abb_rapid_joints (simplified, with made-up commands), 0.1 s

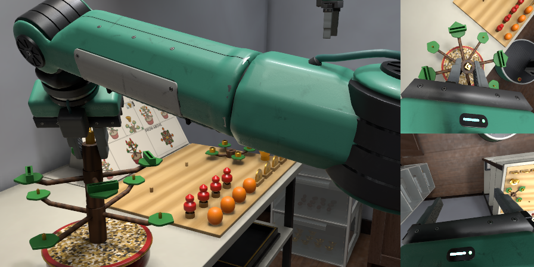R joints 155 75 -127 119 -64 105 -138, 410 -407 343, 0 0 -100, 0 100 0, 110. L joints 82 76 -71 86 -66 82 -55, 596 499 225, 24 -49 -84, -90 -44 0, 25. Torso joints 582. Base. Camera 184 998 431, 41 -87 -28, -91 -42 -1
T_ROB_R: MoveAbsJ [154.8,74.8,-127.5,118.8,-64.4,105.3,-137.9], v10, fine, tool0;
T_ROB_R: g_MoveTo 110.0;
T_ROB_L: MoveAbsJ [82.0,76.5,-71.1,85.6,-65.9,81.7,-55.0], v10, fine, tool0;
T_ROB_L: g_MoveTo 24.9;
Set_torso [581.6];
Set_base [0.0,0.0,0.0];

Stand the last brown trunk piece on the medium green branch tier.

T_ROB_L: g_MoveTo 45.9;
